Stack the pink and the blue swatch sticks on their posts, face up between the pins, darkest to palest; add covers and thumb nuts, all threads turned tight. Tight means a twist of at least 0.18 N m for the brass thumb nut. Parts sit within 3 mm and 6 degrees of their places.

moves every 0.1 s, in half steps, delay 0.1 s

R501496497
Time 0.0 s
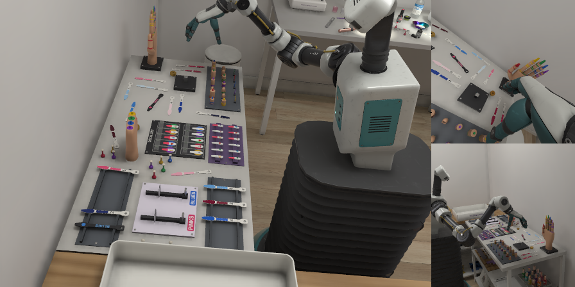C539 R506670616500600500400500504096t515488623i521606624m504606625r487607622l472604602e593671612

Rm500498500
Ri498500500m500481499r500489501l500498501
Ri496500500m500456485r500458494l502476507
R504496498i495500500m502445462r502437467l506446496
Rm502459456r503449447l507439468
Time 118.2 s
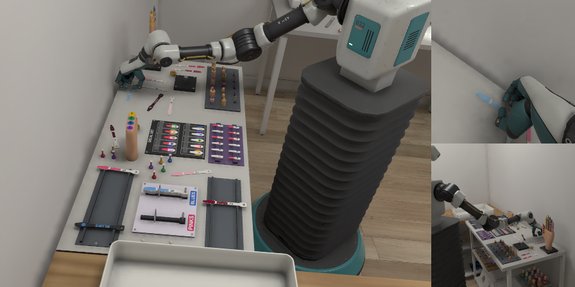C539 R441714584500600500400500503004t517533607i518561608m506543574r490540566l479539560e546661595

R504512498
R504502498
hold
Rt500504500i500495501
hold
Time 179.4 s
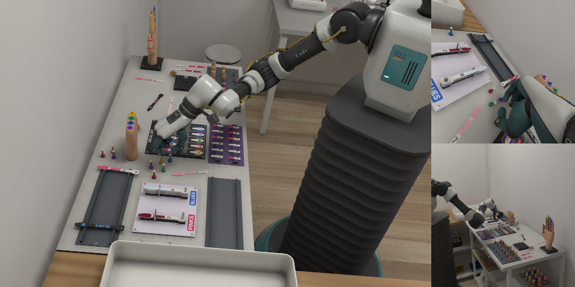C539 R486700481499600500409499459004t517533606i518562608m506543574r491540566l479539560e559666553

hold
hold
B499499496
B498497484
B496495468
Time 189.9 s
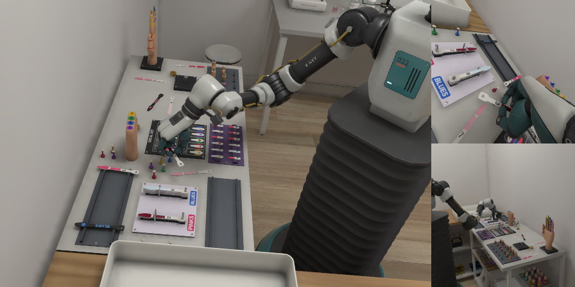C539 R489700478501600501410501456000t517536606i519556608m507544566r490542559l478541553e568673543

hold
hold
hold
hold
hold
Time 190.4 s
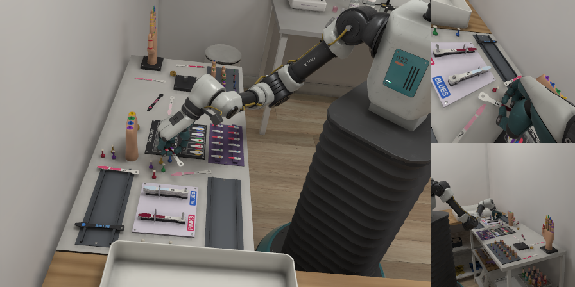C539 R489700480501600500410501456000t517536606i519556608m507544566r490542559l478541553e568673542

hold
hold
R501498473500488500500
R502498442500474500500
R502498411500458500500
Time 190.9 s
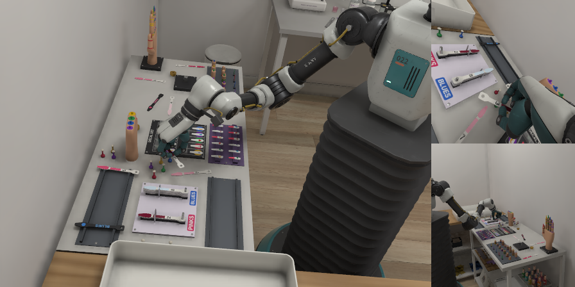C539 R489700476501600500413501451000t517536606i519556608m507544566r490542559l478541553e568674540

R501500401500446500500
R500500399498438501500
R499500402499436503500
R499498402499434503500
R499498402500436500500
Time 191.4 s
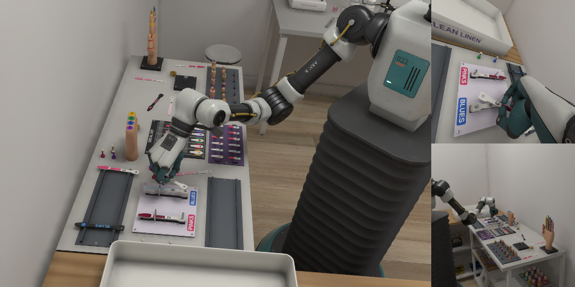C539 R488701451500600500447500415000t517536606i519556608m507544566r490542559l478541553e564673518

R501498405500442500500
R501498410498450501500
R502504436498466501500
R502508460498480501500
R504506485
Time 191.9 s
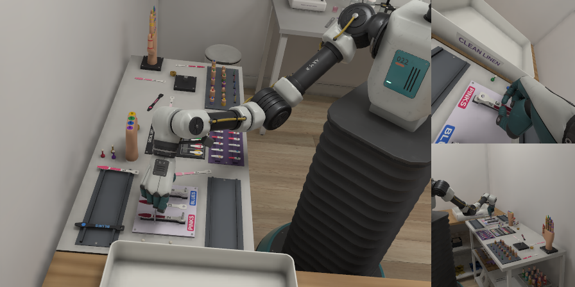C539 R488702430501600500487500401000t517536606i519556608m507544566r490542559l478541553e557661495

R503498497499498503500
hold
hold
hold
R502504499
R502508499
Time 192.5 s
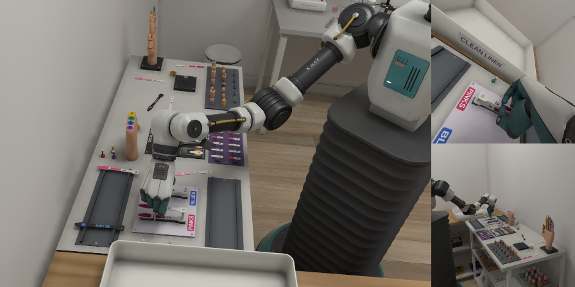C539 R488703429500600500489500401000t517536606i519556608m507544566r490542559l478541553e556660493

R503508501
R503504501t501503499i501496498r500501499l501500499
R503506501
R503506501
hold
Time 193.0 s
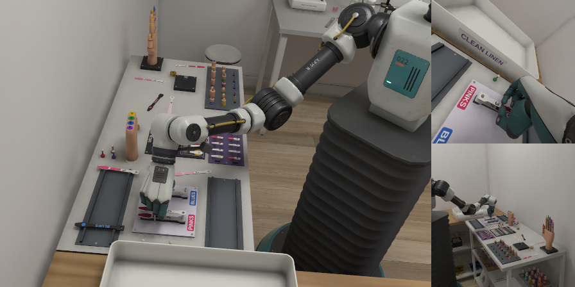C539 R488706429500600500489500401000t517535607i519555607m507544566r490542558l479541553e556660493

hold
hold
R504506500
R504514500
R503518501
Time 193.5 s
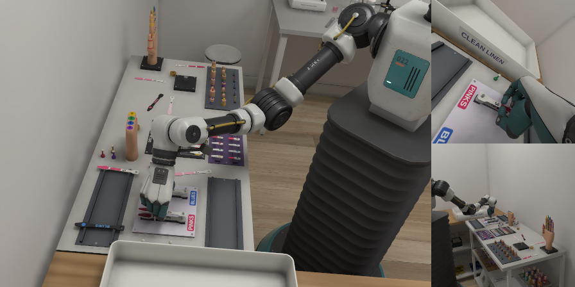C539 R488708429500600500489500401000t518535607i519555607m507544566r490542558l479541553e557660493

R500514500i500498499
R503510501t500501500i500499500
R504504500t500499500i500501500
Rt500496500i500503500
Ri500504499
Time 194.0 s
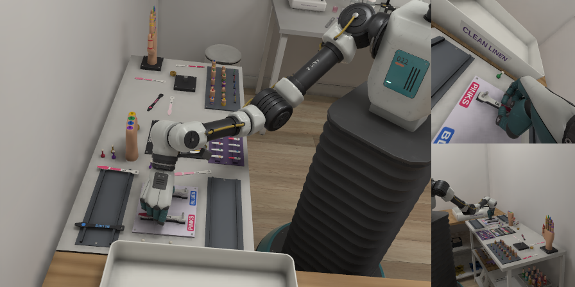C539 R488711429500600500489500401000t517535607i519555608m507544566r490542558l479541553e557660493

Rt500498500i499504500m500500502r500500502l500500502
Rm500499505r500500503l500500503
Rt500501500i499502501m500500506r500498506
R503484501m500500505l500500503
R503462501500502500500m500500502
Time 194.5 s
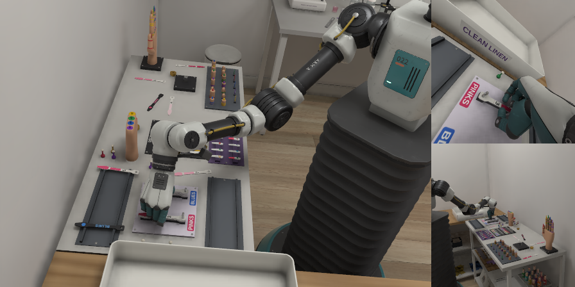C539 R488711429500600500489500401004t517532607i518560608m507543571r490541563l478541555e557660492

R501450522502512499500m500500502r500500502
R502450558502528499500m500500502l500500501
R504464595500542500500
R505478617500552500500r500500501l500499501
R503490624500558500500
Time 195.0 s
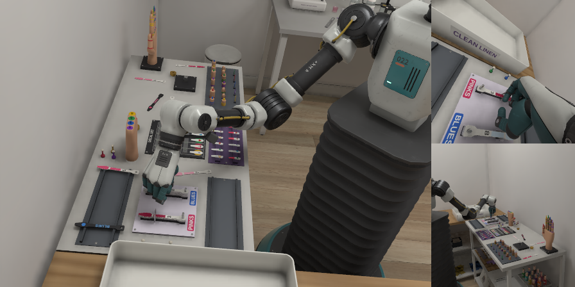C539 R488701442500600500468500405004t517533607i518561608m507543574r490540565l478541558e559667504

R501496627500564500500
R501496627500568500500l501499501
R500496625500570500500
R498494622500572500500
R495494621500574500500
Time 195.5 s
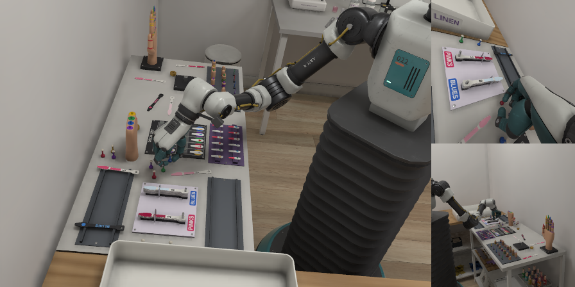C539 R488701474500600500421500439004t517533607i518561608m507543574r490540566l479539559e566673536

R492494618500574500500
R491496616502574499500
R489496615502574499500
R488496613500574500500
R485496617500574500500
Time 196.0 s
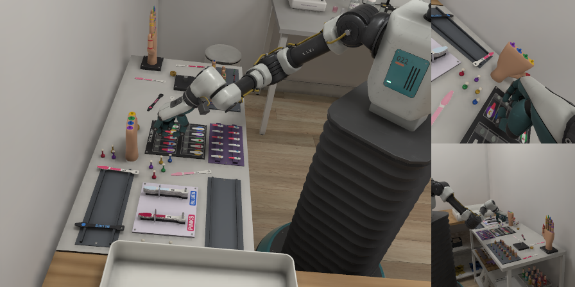C539 R485700505500600500400500499004t517533607i518561608m507543574r490540566l479539559e567664561

R484496619500576500500
R479494619500574500500
R478494620500574500500
R475494623502572499500
R474494622502568499500
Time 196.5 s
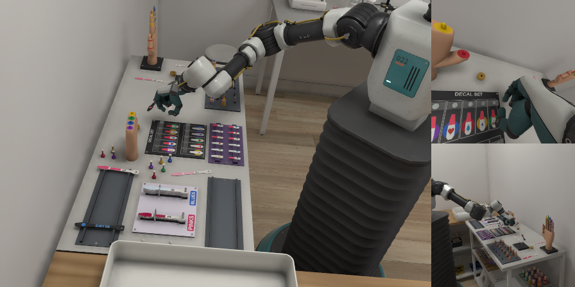C539 R480700535500600500420500560004t517533607i518561608m507543574r490540566l479539559e560644576

R474494622500562500500
R473494624500560500500
R474492617500550500500
R478494602500540500500
R485492573503526501500
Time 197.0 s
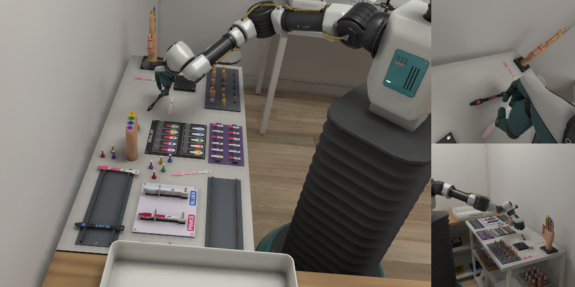C539 R472700566500600499460501591004t517533607i518561608m507543574r490540566l479539559e554629578

R496496535
hold
hold
hold
hold
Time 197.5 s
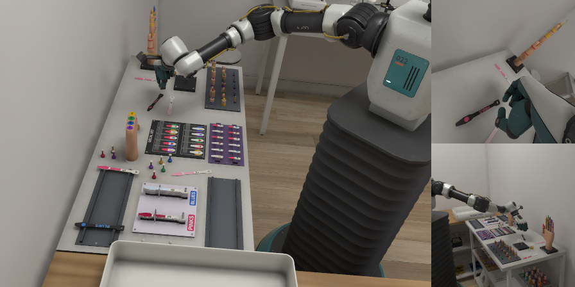C539 R470699573500600500467500595004t517533607i518561608m507543574r490540566l479539559e554631577

hold
hold
R506494499
hold
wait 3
B497496494
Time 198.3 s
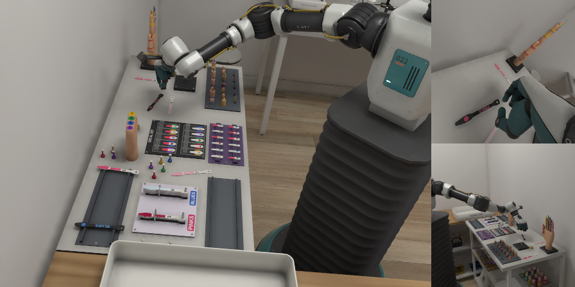C539 R471699573500600500467500595004t517533607i518561608m507543574r490540566l479539559e554629578

B492490484
R503496503 B487483473
R503498507 B482478464
B478473457
B476471454
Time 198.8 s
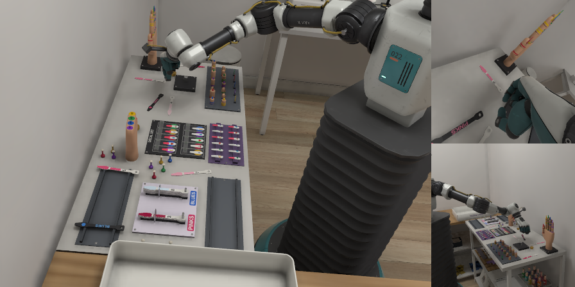C539 R475699593500600501474499597004t517533607i518561608m507543574r490540566l479539559e559630592

B477471454
B479474457
B482478463
B486484472
B492490484
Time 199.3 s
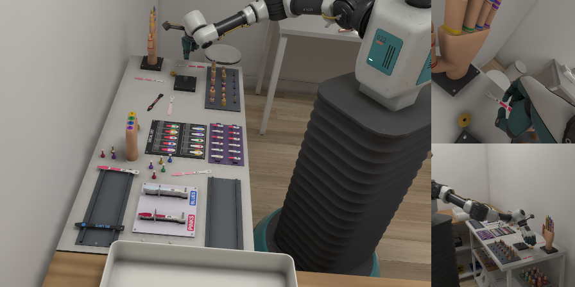C539 R491700637500600500490500599004t517533607i518561608m507543574r490540566l479539559e573630623

hold
hold
hold
hold
hold
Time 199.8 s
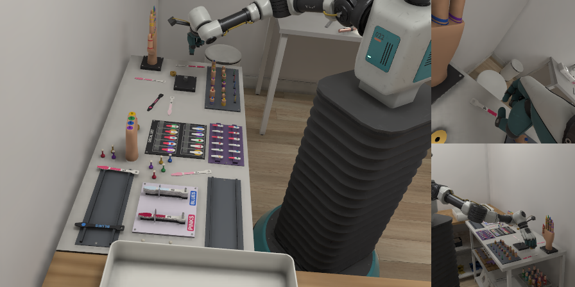C539 R495699644500600501492499600004t517533607i518561608m507543574r490540566l479539559e576630628

hold
hold
hold
R502516499
R503536501
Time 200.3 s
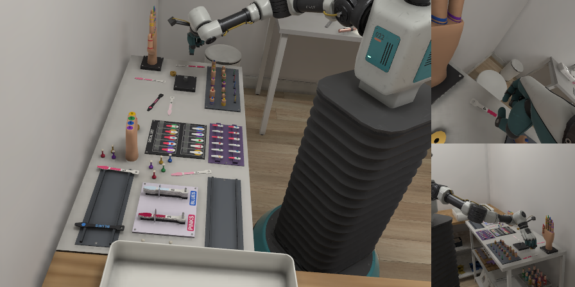C539 R495699645500600500492500600004t517533607i518561608m507543574r490540566l479539559e576630628

R504544498
R502530499
R502516499
R504504498
hold
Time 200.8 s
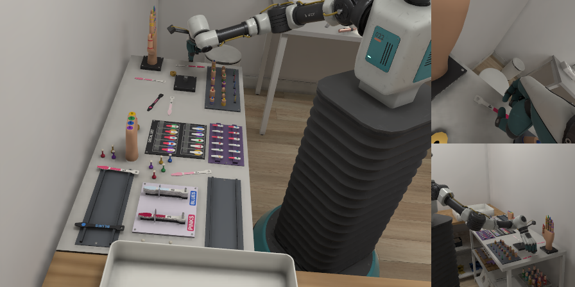C539 R494708645500600500492500600004t517533607i518561608m507543574r490540566l479539559e578644622

hold
hold
R501510497498500501500
R502526495
R502534495
R503528497
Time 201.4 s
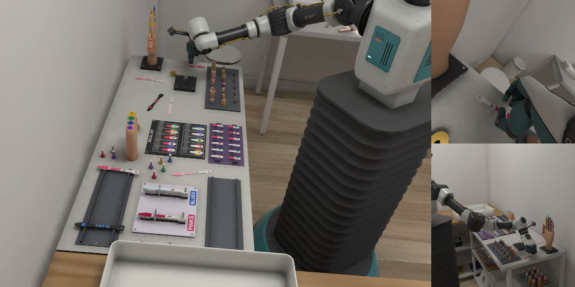C539 R494711645500600499492500600004t517533607i518561608m507543574r490540566l479539559e578647620

R504520498
R504512498
R502502499
hold
hold
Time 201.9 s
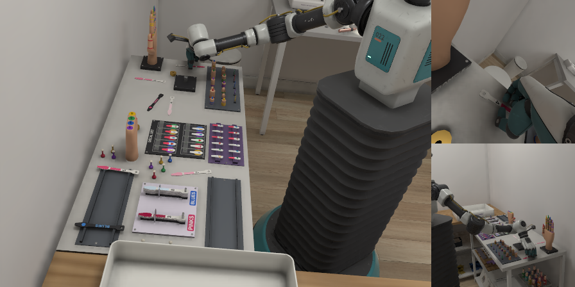C539 R494716644500600500492500600004t517533607i518561608m507543574r490540566l479539559e578651616

Rt500505499i501495500
hold
hold
Rt500502500i500495500
Rt500498499i500499499r500500499
Rt500500498i500498498m500500497r500500497l500500498
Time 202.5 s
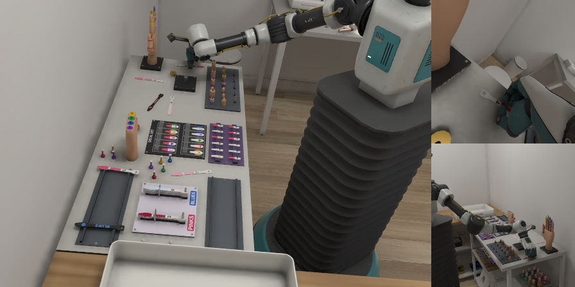C539 R494716644500600500492500600000t517537606i519557608m507543574r490540566l479539559e578651616

Rt501502498i501497498
Ri500498500m500500497r500500497l501500497
Rm500500497r500500497
Rt500503499m500500497l500501498
Rr500501498
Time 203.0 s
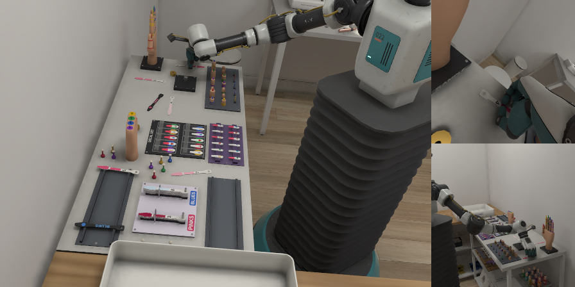C539 R494716644500600500492500600000t518535606i519555607m507543570r490540562l479539556e578651616

Rm500500498l500501499
R502486499500496500500
R502466499500494500500
R496440486501482502500
R488426464501466502500
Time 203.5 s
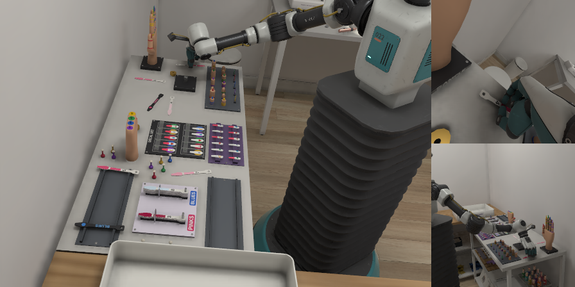C539 R494714644500600500490500600000t517536606i519556608m507544567r490541561l479541555e578649619

R483430438500450500500
R475452410499438498500
R472474394499430498500
R470488391500426500500
R476492394500426500500
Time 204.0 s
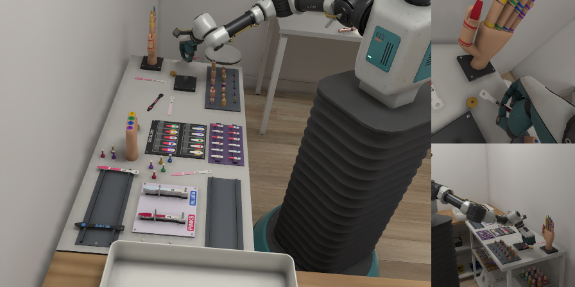C539 R489701627500600500448500586000t517536606i519556608m507543567r490541561l479541555e578629629

R481496396498426501500
R486494401498426501500
R493494402498426501500
R497494402500426500500i500497498r500501499
R504496402500426500500
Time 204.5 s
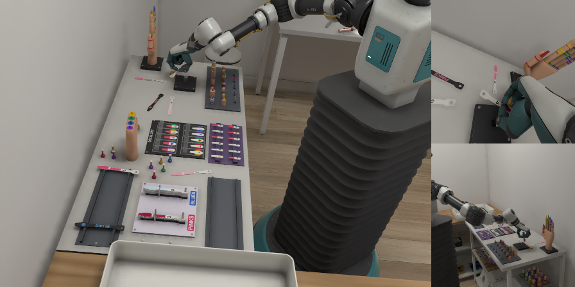C539 R484700602500600500407500536000t517536606i519556608m507543567r490541561l479541555e579634628

R510496401498426501500
R517496402498426501500
R524496399498424501500
R531494398501426502500
R540494394501426502500
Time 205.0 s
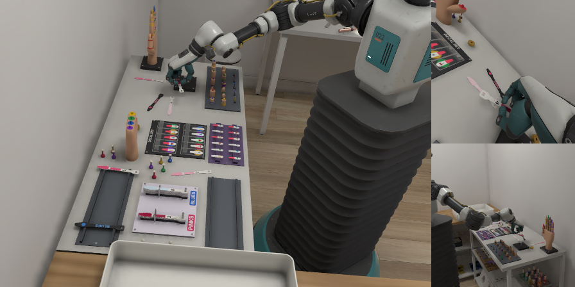C539 R487700577500600500404500472000t517535606i519555608m507543567r490542560l479541555e580642624

R547496391500428500500
R551496389500430500500
R548496397500442500500
R540494418500460500500
R524496456500480500500
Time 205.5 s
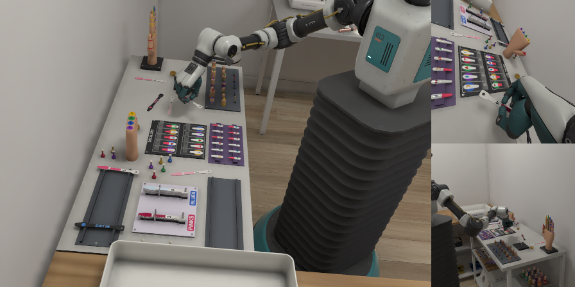C539 R498699550499600500437500422000t517535606i519555608m507543567r490542560l479541555e580657612

hold
R502498499
R502498499499500498500
hold
R502496499
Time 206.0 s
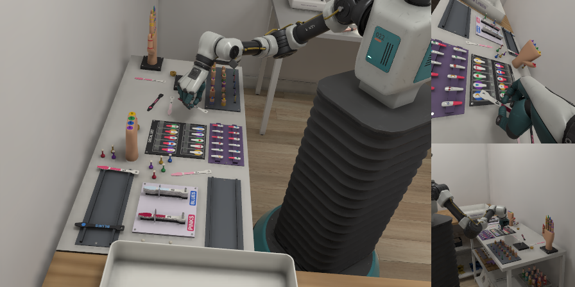C539 R501699544500600500444500417000t517535606i519555608m507543567r490542560l479541555e580662608

hold
B503501505
B509503516
B517506531
B524509545
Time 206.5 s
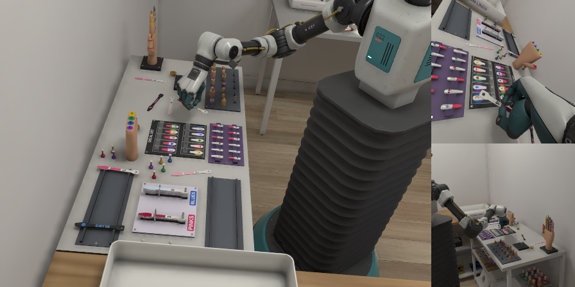C539 R500699541500600499446499416000t517535606i519555608m507543567r490542560l479541555e577661605

B531512557
B536514567
B539516573
B540517576
B540516575
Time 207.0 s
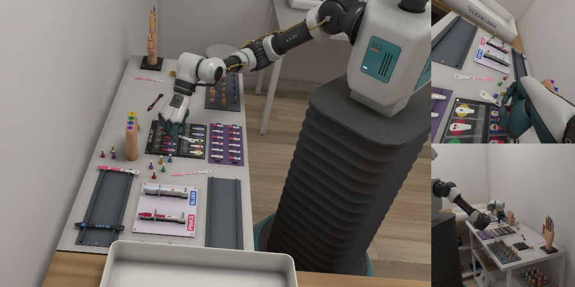C539 R490699494500600500465500406000t517535606i519555608m507543567r490542560l479541555e552662574

B538515573
B534514565
B529512555
B523509543
B515505529
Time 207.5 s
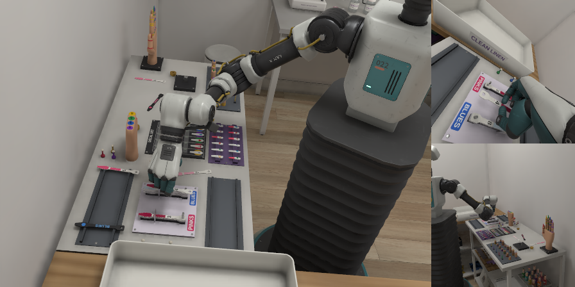C539 R491700439500600500489500401000t517535606i519555608m507543567r490542560l479541555e532661532

R502496504498500501500 B507502513
hold
hold
R503496501
hold
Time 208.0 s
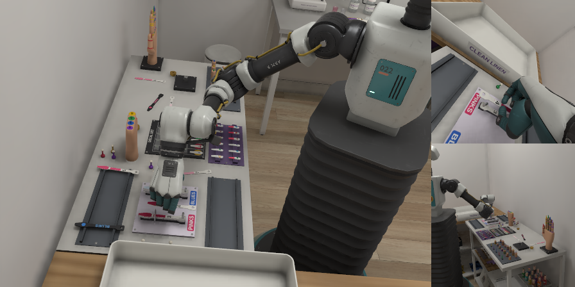C539 R493699429500600500494500400000t517535606i519555608m507543567r490542560l479541555e529661524

hold
R488506499500498500500
R474514501500496500500
R471516500
R479512498
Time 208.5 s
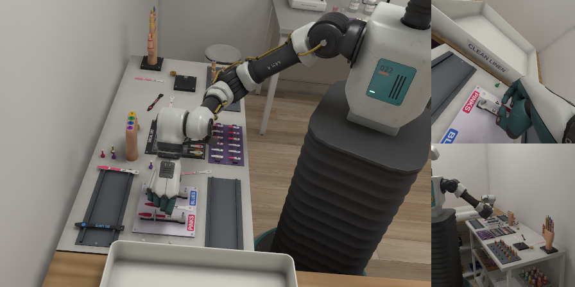C539 R491701428500600500495500400000t517535606i519555608m507543567r490542560l479541555e529661522

R491506500501500502500
R498500501
hold
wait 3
R500498500
hold
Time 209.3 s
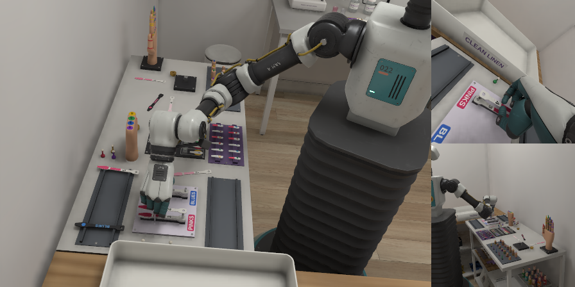C539 R488703428500600500496500400000t517535606i519555608m507543567r490542560l479541555e529662520

hold
hold
R503502501
R503506503500498500500
R503508503
R503506501
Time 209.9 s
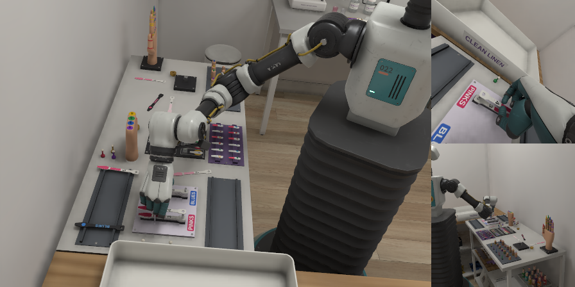C539 R488704428500600500496500400000t517535606i519555608m507543567r490542560l479541555e529662520

R502506499
R502506499
hold
R503500501
hold
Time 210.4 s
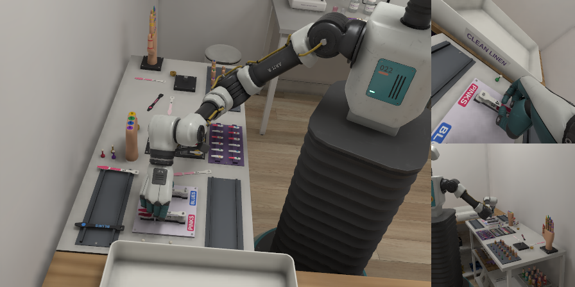C539 R488707428500600500497500400000t517535606i519555608m507543567r490542560l479541555e530664519

hold
hold
R502502499
R502510499
R502514499
R503512501t500502499
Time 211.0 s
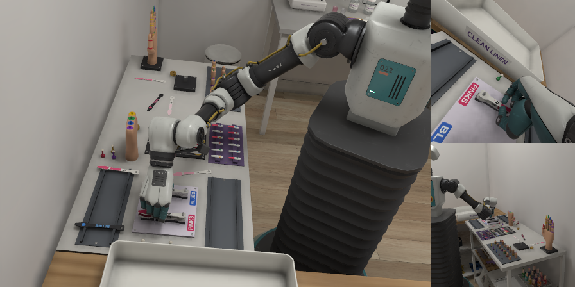C539 R488708429500600500497500400000t517535606i519555608m507543567r490542560l479541555e531664519

R503506501t500501500i500499500
R503504501t500499500i500501500
Rt500497500i499504500
Rt500496500
Rt500499500i499504500m500500502r500500502l500500502
